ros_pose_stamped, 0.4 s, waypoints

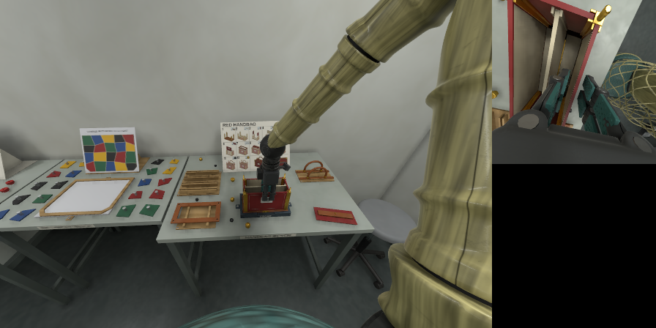R 578 -237 133, 0 0 -100, -98 21 0, 27. Base. Camera 135 -23 648, 78 -21 -59, -26 -97 0
pose: {position: {x: 0.5783, y: -0.2372, z: 0.1333}, orientation: {x: 0.628, y: -0.779, z: -0.001, w: 0.002}}
gripper: {position: 0.0267}
base: {forward: 0.0000, left: 0.0000, turn_left: 0.000}

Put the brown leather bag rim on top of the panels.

pose: {position: {x: 0.5786, y: -0.2363, z: 0.1342}, orientation: {x: 0.629, y: -0.777, z: 0.000, w: 0.001}}
gripper: {position: 0.0360}
base: {forward: 0.0001, left: 0.0000, turn_left: 0.000}
